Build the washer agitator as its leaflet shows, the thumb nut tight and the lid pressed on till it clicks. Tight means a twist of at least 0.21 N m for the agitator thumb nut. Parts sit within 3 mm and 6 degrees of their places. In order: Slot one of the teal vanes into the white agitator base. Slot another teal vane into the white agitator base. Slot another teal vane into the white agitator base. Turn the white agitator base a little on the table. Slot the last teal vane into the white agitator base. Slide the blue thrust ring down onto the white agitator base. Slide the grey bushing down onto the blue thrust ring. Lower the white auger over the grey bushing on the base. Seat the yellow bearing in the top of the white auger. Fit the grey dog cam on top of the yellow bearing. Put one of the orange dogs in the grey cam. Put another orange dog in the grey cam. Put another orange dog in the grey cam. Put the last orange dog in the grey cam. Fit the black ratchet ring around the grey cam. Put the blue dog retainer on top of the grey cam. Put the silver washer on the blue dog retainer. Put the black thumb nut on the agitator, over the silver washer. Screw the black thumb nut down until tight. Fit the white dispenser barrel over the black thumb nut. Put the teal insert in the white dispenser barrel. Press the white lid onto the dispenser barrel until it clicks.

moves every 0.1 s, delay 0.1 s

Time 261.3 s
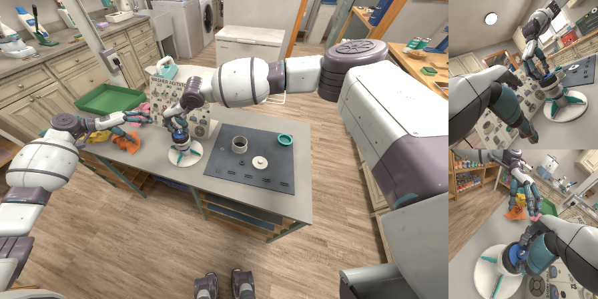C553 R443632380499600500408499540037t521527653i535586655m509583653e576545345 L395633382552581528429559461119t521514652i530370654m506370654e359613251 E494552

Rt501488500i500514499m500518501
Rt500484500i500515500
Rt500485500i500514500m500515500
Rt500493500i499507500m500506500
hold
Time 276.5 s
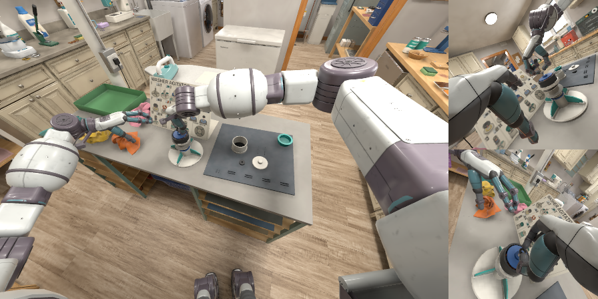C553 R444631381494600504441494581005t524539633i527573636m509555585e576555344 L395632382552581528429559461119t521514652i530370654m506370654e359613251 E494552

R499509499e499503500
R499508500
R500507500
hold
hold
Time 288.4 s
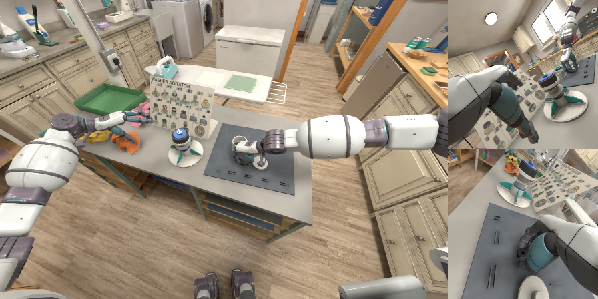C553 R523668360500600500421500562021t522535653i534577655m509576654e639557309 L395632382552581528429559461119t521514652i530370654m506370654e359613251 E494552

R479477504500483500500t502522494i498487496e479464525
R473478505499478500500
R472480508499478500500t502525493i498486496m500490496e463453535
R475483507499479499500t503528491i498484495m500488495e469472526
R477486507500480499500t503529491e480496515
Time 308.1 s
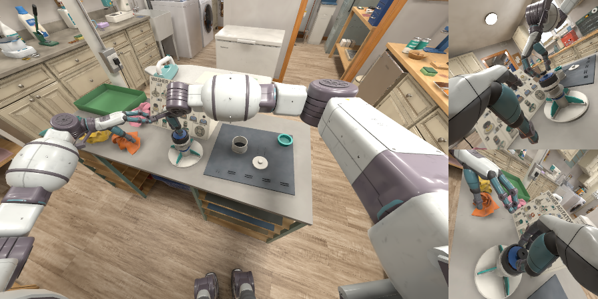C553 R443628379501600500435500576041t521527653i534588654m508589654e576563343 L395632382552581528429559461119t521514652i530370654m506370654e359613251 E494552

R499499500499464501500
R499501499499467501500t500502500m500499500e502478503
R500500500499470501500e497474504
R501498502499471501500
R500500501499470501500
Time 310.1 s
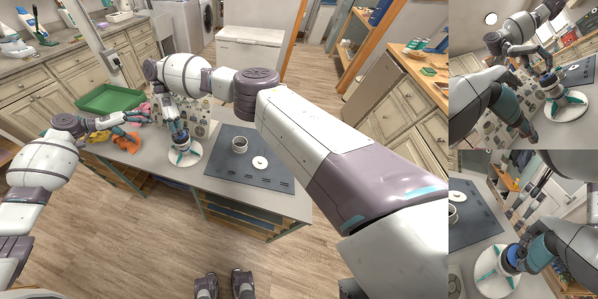C553 R443628379499600500527500404030t521533653i534584655m509584655e519558341 L395633382552581528429559461119t521514652i530370654m506370654e359613251 E494552

Rt500504500i500495500m500495500
Rt500505500i500495500m500495500
R500500500500504500500t500505499i500498500m500497499
R500501501500522500500t501516496i499493498m500493497
R500502501500542500500t502525491i498488496m499489495e541510509
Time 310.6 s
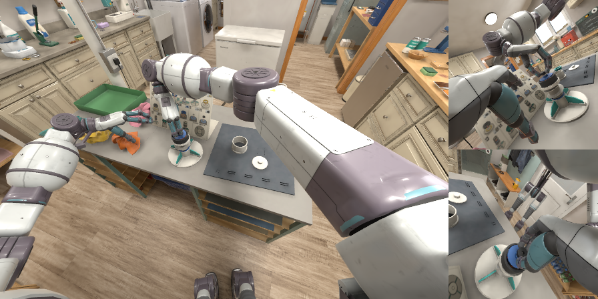C553 R443628379500600500521500402023t522536654i534580655m509579655e522559342 L395633382552581528429559461119t521514652i530370654m506370654e359613251 E494552

R501502501500552501500t502520493i498490496m499492496
R501502501500554501500t502522493i498489496m499491496e567512508
R500502501500555502500t502524492i498487496m500490496
R500501501500554502500t503526491i498486496m500489496e569506501
R500501501500551502500
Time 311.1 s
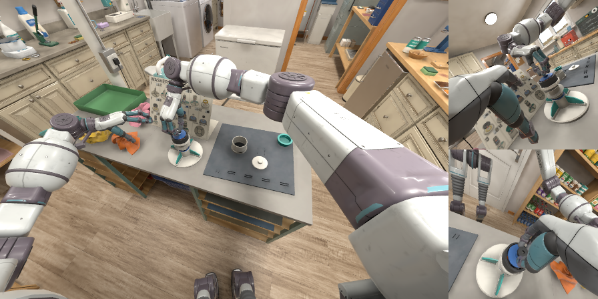C553 R443629380502600501433502425020t522538653i535579654m509578653e554563345 L395632382552581528429559461119t521514652i530370654m506370654e359613251 E494552

R500501501500547502500e554487498
R500501501500542503500e544479499
R500501501500536503500
R500501501500532502500
R499501501501531501500
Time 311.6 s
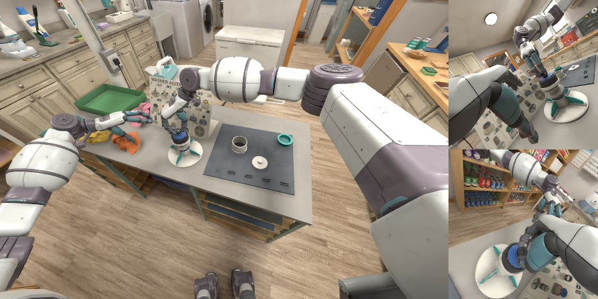C553 R443629380501600499400501493019t522538653i535579654m509577654e573554345 L395632382552581528429559461119t521514652i530370654m506370654e359613251 E494552

R499501501501529501500e508472501
R499501501501528501500e506486500
R500501501500528500500e506509498
R500502501500529500500e506531496
R500501502501534500500e501550493
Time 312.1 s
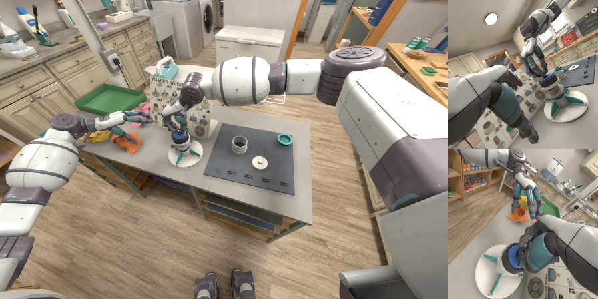C553 R443629379500600499410501544019t522538653i535579654m509577654e577553344 L395633382552581528429559461119t521514652i530370654m506370654e359613251 E494552

R500501503502540499500e493559491
R501501503501545499500
R501501503501549499500
R501501503502540499500t501514496i498493498m500495498
R500500502t499500500i500499500m500499500
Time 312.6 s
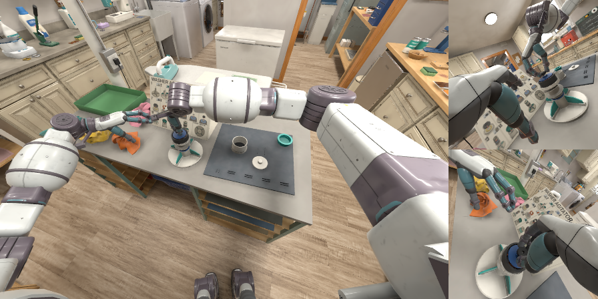C553 R443629379499600499466501594020t522538653i535579654m509577654e569573342 L395632382552581528429559461119t521514652i530370654m506370654e359613251 E494552

R501500502501504498500t500499500i500501500m500501500
R502499502501498498500
R501499501i500502500m500502500
R500499500500497499500t500501499i500502500m500502500
R500500500500487499500t499498499i500505500m500505500
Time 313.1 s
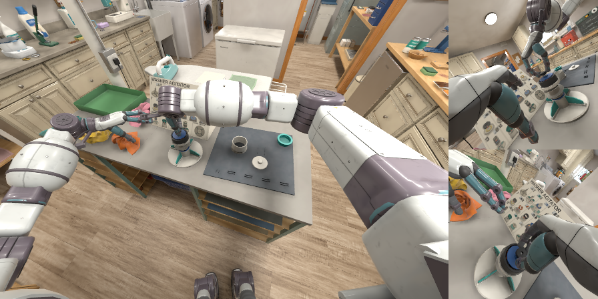C553 R443628379500600500473500596025t522534653i535580655m509578654e567572342 L395632382552581528429559461119t521514652i530370654m506370654e359613251 E494552

R501500501500470499500t499493499i500508500m500509500e523491499
R502500501500460500500t499493500i499506500m500508501
R502499501500458501500t499495500e524478501
R501500499499460500500t500499500
R499499500499463500500t500501500e508479503
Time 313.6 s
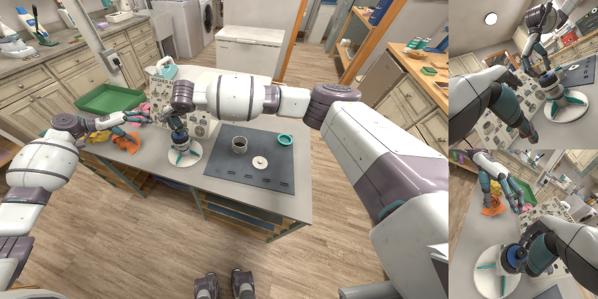C553 R443628379501600501424500565040t521527653i534588654m509588655e577564342 L395632382552581528429559461119t521514652i530370654m506370654e358613251 E494552

R499501500499466501500e502475504
R500500501499468501500e497475505
R501498501499468501500
R500501500499467501500
R500501501499467500500
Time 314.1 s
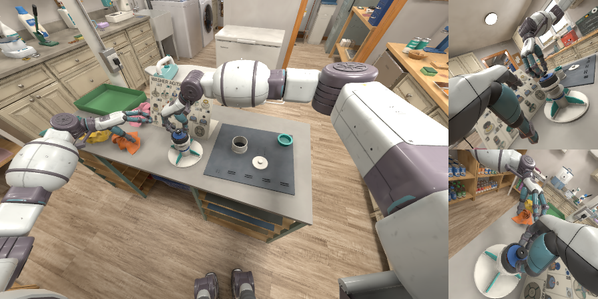C553 R444628379500600501401500511040t521528653i534588654m509588655e576558343 L395633382552581528429559461119t521514652i530370654m506370654e359613251 E494552

R499500501499466500500
R499500500499462500500e468513502
R499501499499458499500
R499500500499453499500
R499501500499448499500e437499502
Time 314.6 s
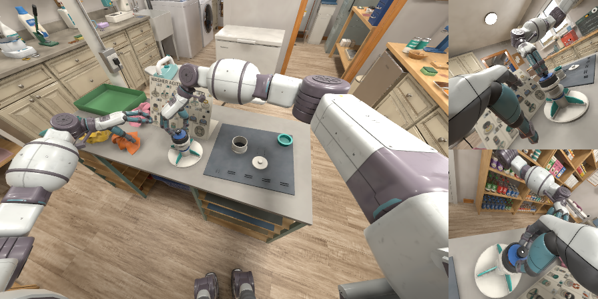C553 R443628380500600501416500445040t521528653i534588654m509588655e558565344 L395632382552581528429559461119t521514652i530370654m506370654e359613251 E494552

R498501499500446499500
R498500499500445498500e428487496
R498500499500445498500
R498498499500445498500e434483490
R498500498500457498500t500503500i500497500m500496500
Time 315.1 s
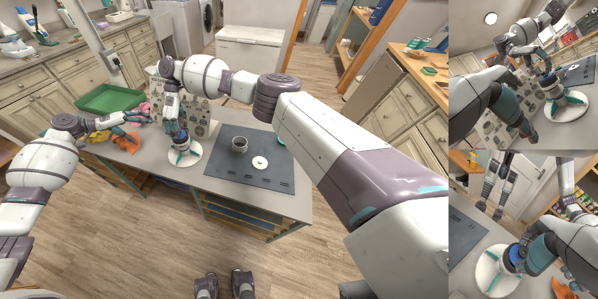C553 R444629380498600500498500400040t521528653i534588654m509588655e526561342 L395632382552581528429559461119t521514652i530370654m506370654e359613251 E494552

R499499499500478498500t500504500i500495500m500495500
Rm500495500
Rt500503500i500495500m500495500
Rt500503500i500495500m500495500
Ri500495500m500500499
